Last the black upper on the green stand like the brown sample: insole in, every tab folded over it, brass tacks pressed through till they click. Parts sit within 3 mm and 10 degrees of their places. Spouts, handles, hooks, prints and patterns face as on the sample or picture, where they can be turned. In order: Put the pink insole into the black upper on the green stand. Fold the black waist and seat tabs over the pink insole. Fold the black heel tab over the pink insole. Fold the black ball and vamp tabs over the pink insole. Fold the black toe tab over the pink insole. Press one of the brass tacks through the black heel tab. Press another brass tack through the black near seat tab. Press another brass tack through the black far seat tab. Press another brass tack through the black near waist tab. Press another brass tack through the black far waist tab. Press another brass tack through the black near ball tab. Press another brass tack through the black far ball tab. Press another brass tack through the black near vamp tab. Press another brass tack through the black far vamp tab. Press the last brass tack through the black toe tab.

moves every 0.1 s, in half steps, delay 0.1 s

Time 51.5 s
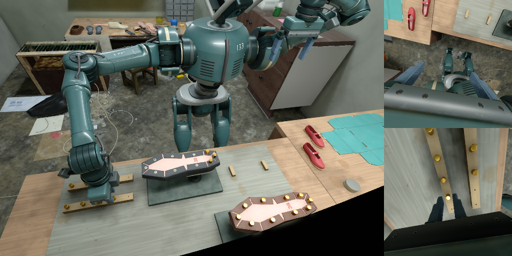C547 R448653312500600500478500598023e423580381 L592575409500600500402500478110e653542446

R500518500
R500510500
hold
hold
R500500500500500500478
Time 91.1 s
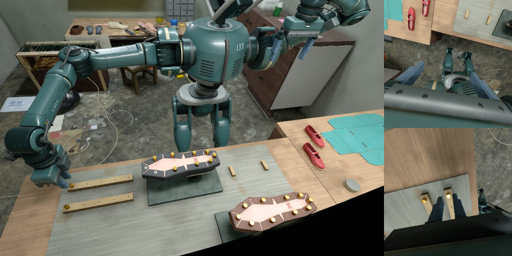C547 R410650321500600500478500598023e412584396 L592575409500600500402500478110e653542446

R502532502
R500526500
R500518500
R500510500
R500504500
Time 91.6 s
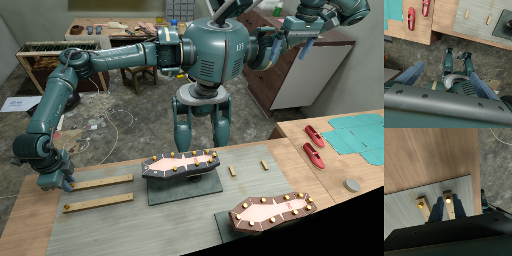C547 R411656322500600500478500598023e412585395 L592575409500600500402500478110e653542446

hold
hold
R500500500500500500478
hold
hold
hold
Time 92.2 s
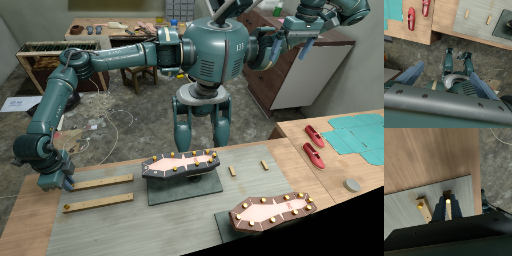C547 R411657322500600500478500598012e412585395 L592575409500600500402500478110e653542446

R500498500
R500484500
R504466499
R518444500
R537428501e498482509
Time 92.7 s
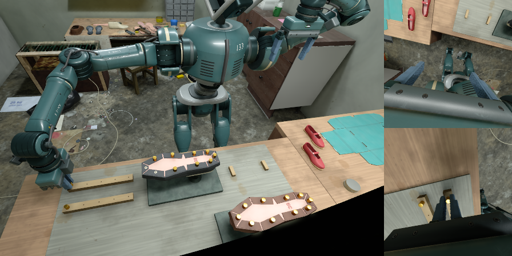C547 R411653322500600500478500598011e412585396 L592575409500600500402500478110e653542446

R565430499e502476500
R587442499
R602452500
R602452500
R602450500
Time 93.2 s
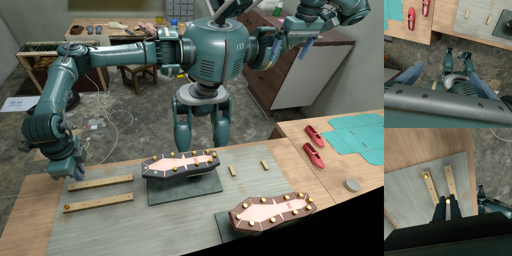C547 R429637322500600500478500598011e413580395 L592575409501600500402500478110e653542446

R602450498
R602452498
R602456500e532464465
R606462499
R608470499
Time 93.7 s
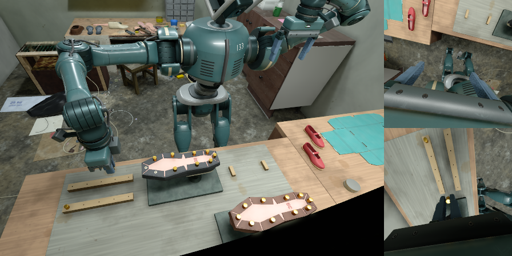C547 R455625322500600500478500598011e419574388 L592575409501600500402500478110e653542446

R606484499
R600494498
R577498499
R551500500
R524500499
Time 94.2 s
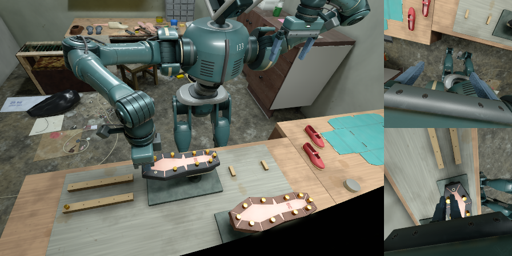C547 R480621322499600500478500598011e430568377 L592575409500600500402500478110e653542446

hold
hold
hold
hold
R500510502
R498518502
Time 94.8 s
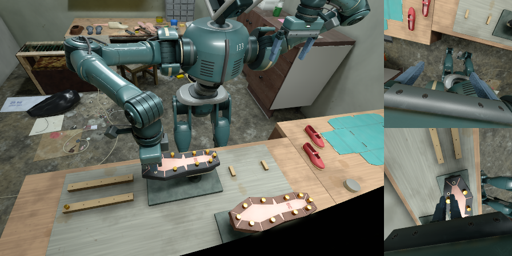C547 R483621322500600500478500598011e431567376 L592575409500600500402500478110e653542446

R498520500
R498516500
R500518500
R500524500
R500528500
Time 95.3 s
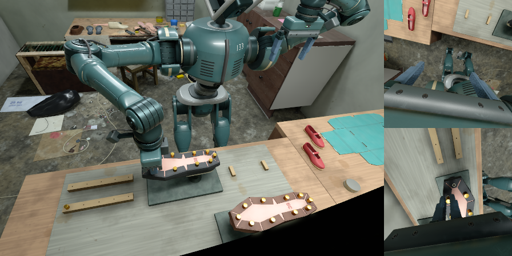C547 R483625322500600500478500598011e431569376 L592575409500600500402500478110e653542446

R500530500
R500526500e502502498
hold
R500512500
R500504500
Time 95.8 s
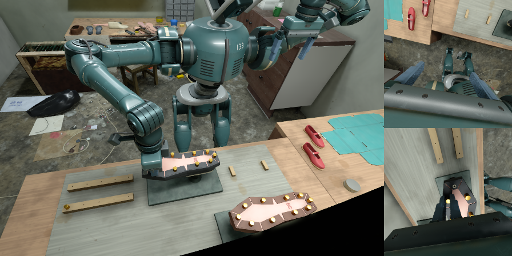C547 R483628322500600499478501598011e431569376 L592575409500600500402500478110e653542446

hold
R500502500
hold
hold
R500502500500500500512
hold
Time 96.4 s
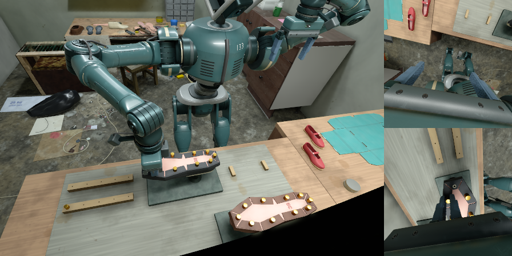C547 R483628322500600500478500598011e431569376 L592575409500600500402500478110e653542446

hold
hold
R496492499
R491476498
R468470492
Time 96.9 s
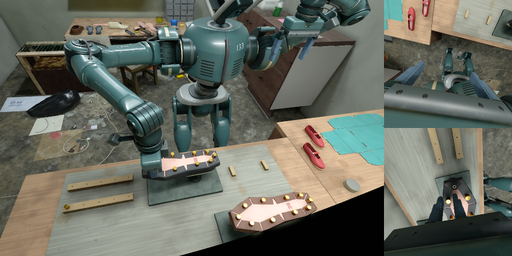C547 R483627322500600500478500598023e431569376 L592575409500600500402500478110e653542446

R431482483
R401500475
R391518473
R393532475e476516521
R399542475
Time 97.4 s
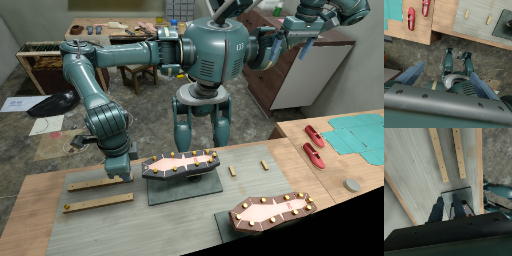C547 R462626317500600500478500598023e425572381 L592575409500600500402500478110e653542446

R399548475
R399552475
R399552475
R401550473
R403550475
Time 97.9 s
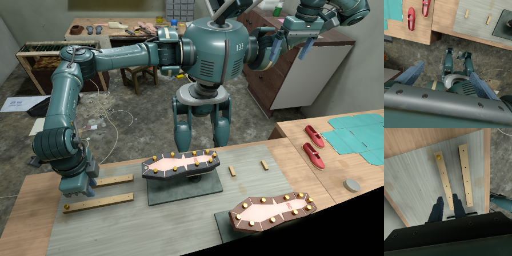C547 R439637311500600500478500598023e421577384 L592575409500600500402500478110e653542446

R403548477
R416542478
R438532484
R465518489
R487506495
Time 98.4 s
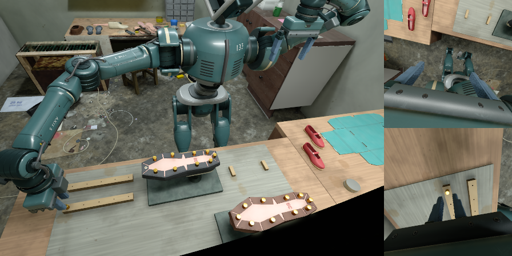C547 R415649304501600500478500598023e425583379 L592575409500600500402500478110e653542446

R498500498
hold
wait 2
R500516500
R500530500
R500532500
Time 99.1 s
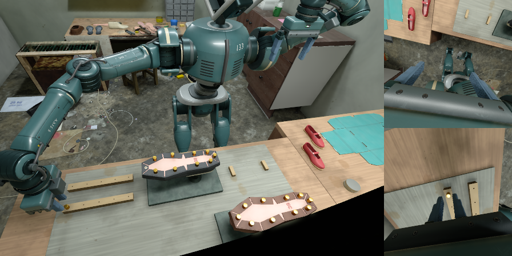C547 R415650304500600500478500598023e426584378 L592575409500600500402500478110e653542446

R500524500
R502516500
R502512500
hold
hold
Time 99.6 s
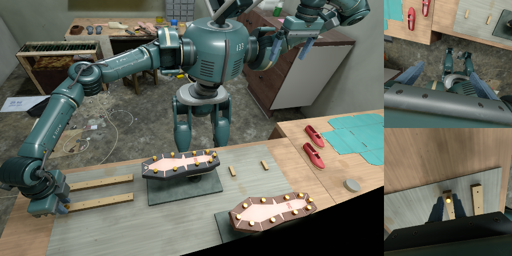C547 R415656304500600500478500598023e426587377 L592575409500600500402500478110e653542446

R500498500500500500478
hold
R498500500
hold
R500498500
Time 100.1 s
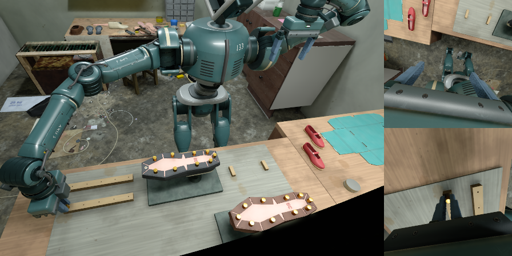C547 R415656304500600500478500598011e426587377 L592575409500600500402500478110e653542446

R500484500
R504464501e496478503
R520440506
R542426514
R568430523
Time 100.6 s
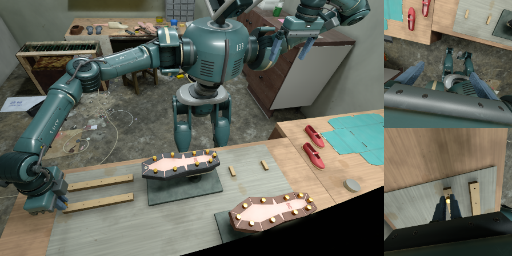C547 R416650304500600500478500598011e425583378 L592575409501600500402500478110e653542446

R588442531
R598448533
R599448535
R600448533
R600450533e504476501
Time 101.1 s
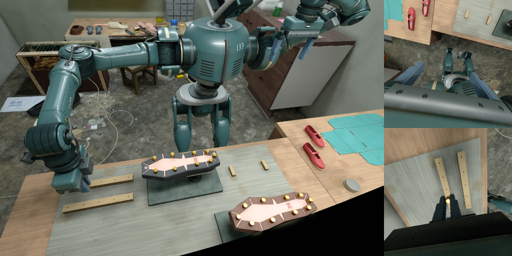C547 R438634312500600499478501598011e420577386 L592575409500600500402500478110e653542446

R602452532e509474496
R603454534e515474491
R601466535e518478486
R597478534e521480482
R577490525
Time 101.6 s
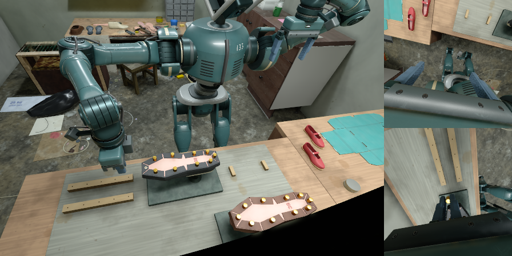C547 R464622321499600499478500598011e422571384 L592575409500600500402500478110e653542446

R553498518
R526502509
R509500502
hold
hold
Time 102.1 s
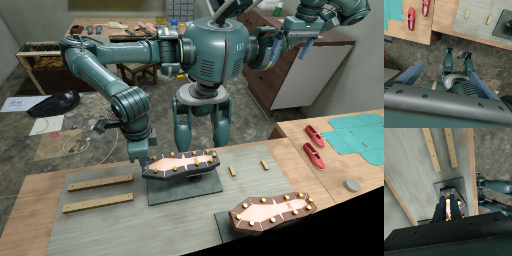C547 R476621326500600500478500598011e425569382 L592575409501600500402500478110e653542446

hold
R498508500
R498516500
R498520500
R500518498
R500520498
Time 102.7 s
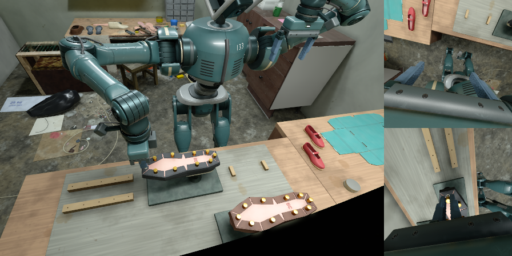C547 R475624326500600500478500598011e425570382 L592575409500600500402500478110e653542446

R500524500
R500526500
R498528500
R498526500
hold
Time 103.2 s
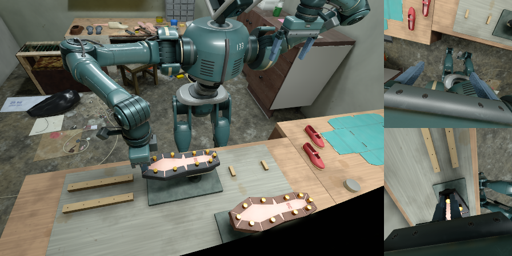C547 R476628326500600499478501598011e425571381 L592575409500600500402500478110e653542446

R498512500
R498506500
R500504500
hold
hold
R498504500500500500512
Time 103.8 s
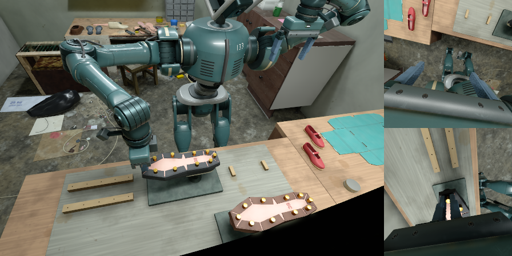C547 R476628326500600500478500598011e425571381 L592575409500600500402500478110e653542446

hold
hold
R502498500
R502490500500500500540
R500476500500500500540
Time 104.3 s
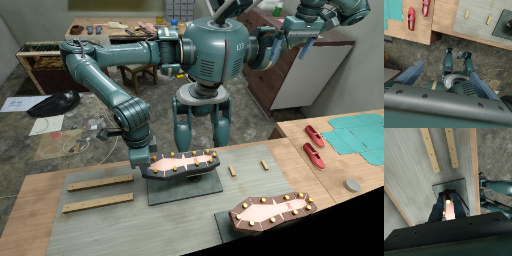C547 R476628326500600500478500598027e424572381 L592575409500600500402500478110e653542446

R489456498500500500539
R474436493e498478511
R451432489
R430442486
R428460486
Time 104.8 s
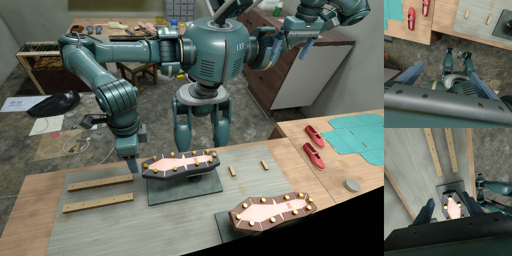C547 R469615324500600500478500598071e424568383 L592575409500600500402500478110e653542446

R443474489
R468484494
R487494498
R498500498
hold
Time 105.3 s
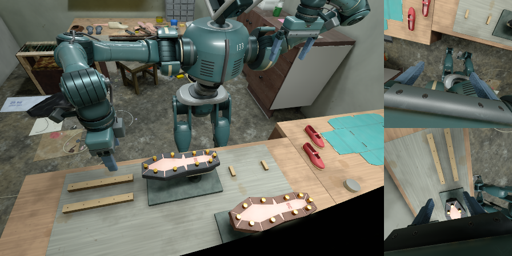C547 R458609322500600500478500598071e421568386 L592575409500600500402500478110e653542446

hold
hold
hold
hold
hold
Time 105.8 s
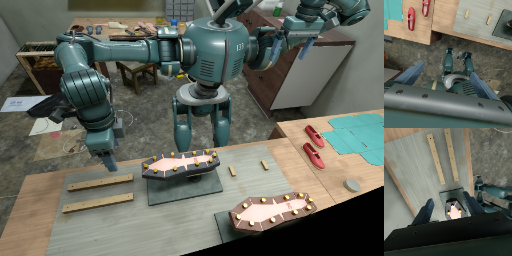C547 R458609322500600500478500598071e421568386 L592575409500600500402500478110e653542446

hold
hold
hold
hold
hold
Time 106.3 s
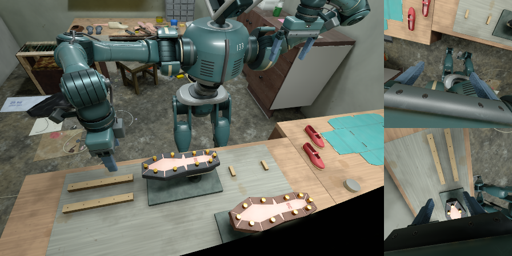C547 R458609322500600500478500598071e421568386 L592575409500600500402500478110e653542446

done
